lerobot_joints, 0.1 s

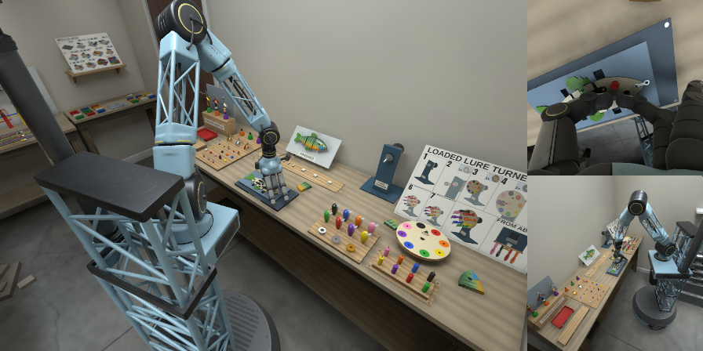R joints -26 34 -43 134 52 30 75, 505 -89 38, 0 1 -100, -71 -70 -1, 4, tips 0 -16 158, 30 119 162, 0 11 160, -30 116 164. Torso joints 526. Base. Camera -332 -458 773, 73 35 -59, 40 -92 -4
{"j1.pos": -25.8, "j2.pos": 34.1, "j3.pos": -43.4, "j4.pos": 134.1, "j5.pos": 51.8, "j6.pos": 30.4, "j7.pos": 75.5, "grip.pos": 2, "thumb_x.pos": 0.0, "thumb_y.pos": -15.7, "thumb_z.pos": 158.1, "index_x.pos": 30.3, "index_y.pos": 119.5, "index_z.pos": 161.7, "middle_x.pos": 0.0, "middle_y.pos": 11.2, "middle_z.pos": 160.4, "ring_x.pos": -30.3, "ring_y.pos": 116.3, "ring_z.pos": 164.1, "t1.pos": 526.0, "forward.pos": 0.0, "left.pos": 0.0, "turn_left.pos": 0.0}

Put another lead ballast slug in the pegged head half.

{"j1.pos": -25.3, "j2.pos": 34.3, "j3.pos": -42.8, "j4.pos": 134.1, "j5.pos": 52.4, "j6.pos": 30.0, "j7.pos": 74.9, "grip.pos": 1, "thumb_x.pos": 0.0, "thumb_y.pos": -14.7, "thumb_z.pos": 157.2, "index_x.pos": 30.3, "index_y.pos": 121.4, "index_z.pos": 160.4, "middle_x.pos": 0.0, "middle_y.pos": 9.3, "middle_z.pos": 159.1, "ring_x.pos": -30.3, "ring_y.pos": 121.3, "ring_z.pos": 159.7, "t1.pos": 526.0, "forward.pos": 0.0, "left.pos": 0.0, "turn_left.pos": 0.0}
